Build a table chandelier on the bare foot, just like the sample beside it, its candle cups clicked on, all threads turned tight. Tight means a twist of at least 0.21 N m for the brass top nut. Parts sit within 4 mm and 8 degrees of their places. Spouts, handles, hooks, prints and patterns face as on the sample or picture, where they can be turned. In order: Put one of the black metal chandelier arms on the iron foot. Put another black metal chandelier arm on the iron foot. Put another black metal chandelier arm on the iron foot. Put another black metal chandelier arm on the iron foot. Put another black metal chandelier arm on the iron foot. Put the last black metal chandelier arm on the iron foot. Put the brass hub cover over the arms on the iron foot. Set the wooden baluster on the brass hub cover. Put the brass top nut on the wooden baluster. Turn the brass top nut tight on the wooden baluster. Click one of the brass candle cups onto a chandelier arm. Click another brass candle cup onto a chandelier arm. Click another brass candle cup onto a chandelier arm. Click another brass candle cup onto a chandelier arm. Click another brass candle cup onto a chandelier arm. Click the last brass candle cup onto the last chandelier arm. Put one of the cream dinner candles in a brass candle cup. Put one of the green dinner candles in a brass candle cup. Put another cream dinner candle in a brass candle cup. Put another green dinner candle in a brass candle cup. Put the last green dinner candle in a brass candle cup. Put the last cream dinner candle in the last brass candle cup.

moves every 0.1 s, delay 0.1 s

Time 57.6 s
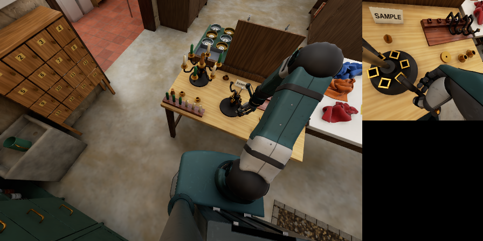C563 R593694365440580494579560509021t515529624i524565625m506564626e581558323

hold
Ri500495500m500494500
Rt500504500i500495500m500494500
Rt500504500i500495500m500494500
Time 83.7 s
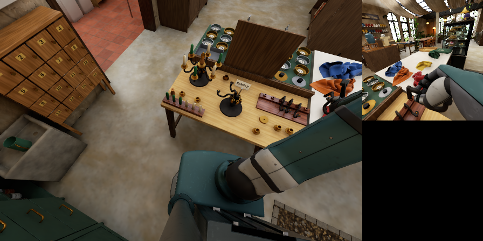C564 R675632349515570570598500479006t515535624i524557625m506556625e587534284

R499499499 B484499535
R498499499t500518493 B478499548
B473499557
R500499500 B469498564
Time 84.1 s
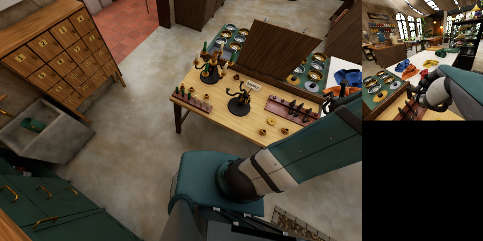C564 R675632349515570570598500479006t515535624i524556625m506556625e586534283

B467498571
R499499500 B465498572
B466498571
B468498568
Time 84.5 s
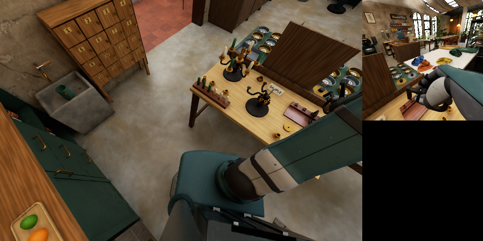C563 R675632349515570570598500479006t515535624i524556625m506556625e586534284

B471498562
B475498552
R501501500 B480499541
B486499527
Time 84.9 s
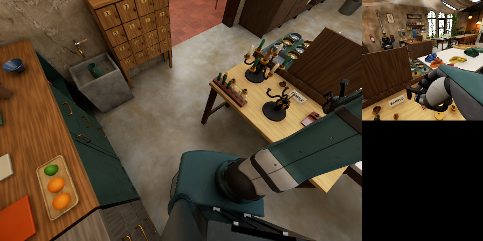C563 R675632349515570570598500479006t515535624i524556625m506556625e587534284

B493500514
R501500500 B501500504
B511500500
B522500501
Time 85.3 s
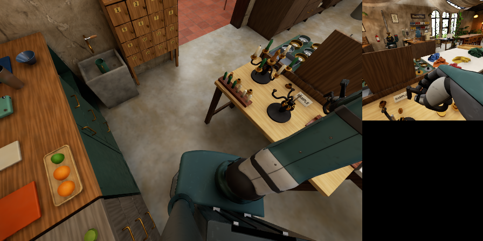C563 R675632349515570570598500479006t515535624i524556625m506556625e587534284

B532500502
B540500503
B548500504
B556500504
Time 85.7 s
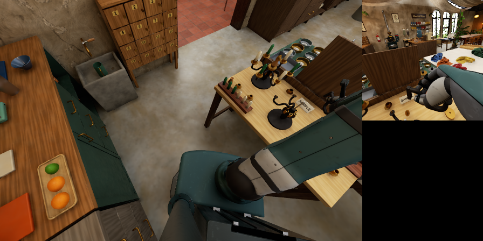C563 R675632349515570570598500479006t515535624i524556625m506556625e586534284

B561500504
B564500503
B566500503
B566500503
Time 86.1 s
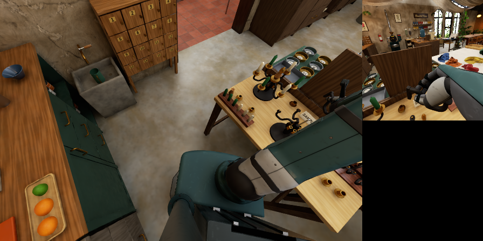C563 R675632349515570570598500479006t515535624i524556625m506556625e586534284

B564500504
B561500504
B557500503
B550500502
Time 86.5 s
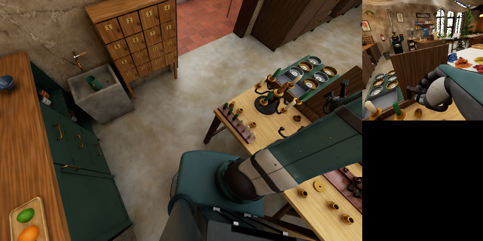C564 R675632349515570570598500479006t515535624i524556625m506556625e586534283

B543500502
Rm500489495 B534500502
B524500501
B513500501
